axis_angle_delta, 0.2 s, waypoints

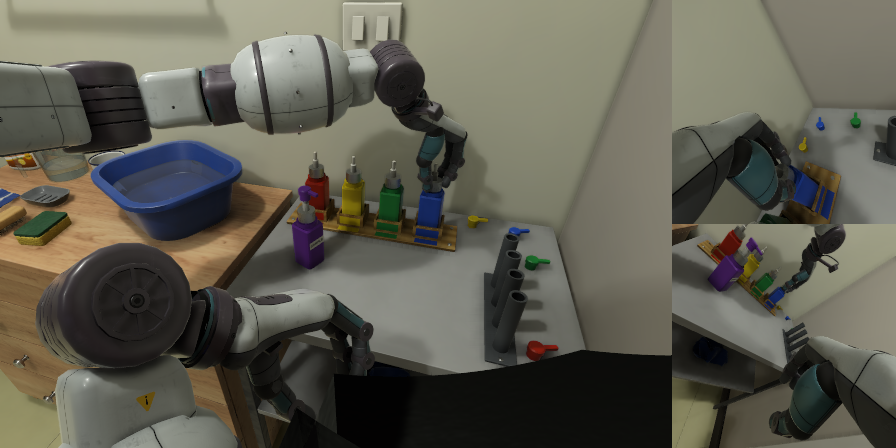R 377 -19 911, 0 -39 -92, 95 -29 12, 50, tips 22 23 154, 30 93 155, 6 93 154. L 874 -19 937, 0 0 -100, -86 51 0, 23, tips 22 -35 153, 30 -77 154, 5 -81 154. Base. Camera 163 -145 1306, 74 37 -57, 44 -90 -2

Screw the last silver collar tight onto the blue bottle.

right position: 0.0 0.0 0.0; gripper: 5.0; thumb: 0.0 0.0 0.0; index: 0.0 -0.1 0.0; middle: 0.0 0.0 0.0
left position: 0.0 0.1 0.1; rotation: -0.04 0.00 -1.00 14.0; gripper: 0.9; thumb: 0.1 -1.8 -0.5; index: -0.1 1.1 -0.4; middle: 0.0 0.4 -0.2
base: 0.0 0.0 0.0
